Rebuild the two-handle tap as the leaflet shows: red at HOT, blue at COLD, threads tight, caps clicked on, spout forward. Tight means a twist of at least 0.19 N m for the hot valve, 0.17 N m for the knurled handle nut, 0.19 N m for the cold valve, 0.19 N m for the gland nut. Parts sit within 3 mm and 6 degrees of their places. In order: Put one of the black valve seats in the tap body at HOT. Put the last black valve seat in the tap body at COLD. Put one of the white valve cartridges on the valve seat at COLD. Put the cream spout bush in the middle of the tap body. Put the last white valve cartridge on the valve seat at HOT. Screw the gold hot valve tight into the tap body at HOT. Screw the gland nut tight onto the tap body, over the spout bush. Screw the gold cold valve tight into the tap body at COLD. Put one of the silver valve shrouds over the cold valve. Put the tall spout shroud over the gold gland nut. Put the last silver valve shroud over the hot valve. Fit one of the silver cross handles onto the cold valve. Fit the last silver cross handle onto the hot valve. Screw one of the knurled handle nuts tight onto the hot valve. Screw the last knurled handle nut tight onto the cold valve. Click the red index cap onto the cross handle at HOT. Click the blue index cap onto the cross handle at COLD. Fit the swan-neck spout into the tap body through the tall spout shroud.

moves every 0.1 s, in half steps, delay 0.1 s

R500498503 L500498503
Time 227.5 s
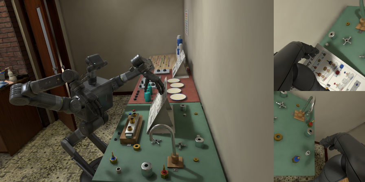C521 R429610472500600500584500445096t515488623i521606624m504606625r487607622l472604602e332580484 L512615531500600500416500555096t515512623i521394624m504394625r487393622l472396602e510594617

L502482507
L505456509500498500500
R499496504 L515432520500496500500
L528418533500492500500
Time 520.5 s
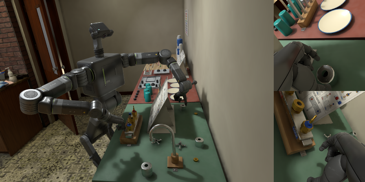C521 R455653481501600501587499550046t515505624i515588625m506544574r490540566l479539559e363580454 L572670593518598509545500411040t515491624i515415625m506456574r490460566l479461560e546580621

R558520413498520499500e550496479
R561518413498518499500 L499500502
R560520417498518499500
R561520418498516499500
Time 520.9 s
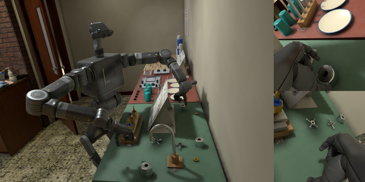C521 R467658462500600500593500537046t515505624i515588625m506544574r490540566l479539559e374580450 L572670593518598509545500411040t515491624i515415625m506456574r490460566l479461560e546580621

R561520418498516499500
R563522419498516499500
R563524422497514500500e570516493
R554524436497512500500e565518496
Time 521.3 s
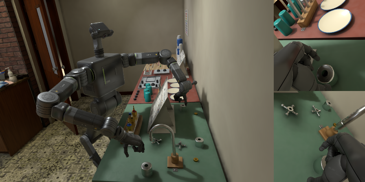C521 R480662444501600501597499525046t515505624i515588625m506544574r490540566l479539559e387583447 L572670593518598509545500411040t515491624i515415625m506456574r490460566l479461560e546580621

R541522453498508499500e552518499
R521516474498504499500
R508506491
hold
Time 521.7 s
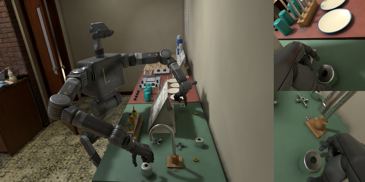C521 R489668433500600500598499519046t515505624i515588625m506544574r490540566l479539559e398587446 L572670593518598509545500411040t515491624i515415625m506456574r490460566l479461560e546580621

hold
hold
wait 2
L499500502
hold
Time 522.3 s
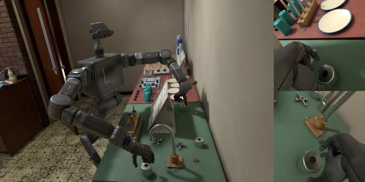C521 R489668433501600500598499519046t515505624i515588625m506544574r490540566l479539559e399587446 L572670593518598509545500411040t515491624i515415625m506456574r490460566l479461560e546580621

hold
L500512503
L500526503
L499530502
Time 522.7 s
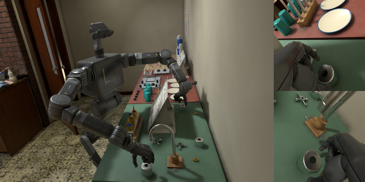C521 R489668433501600500598499519046t515505624i515588625m506544574r490540566l479539559e399587446 L572671593518598509545500411040t515491624i515415625m506456574r490460566l479461560e546580620

L499524502
L499514502
hold
hold
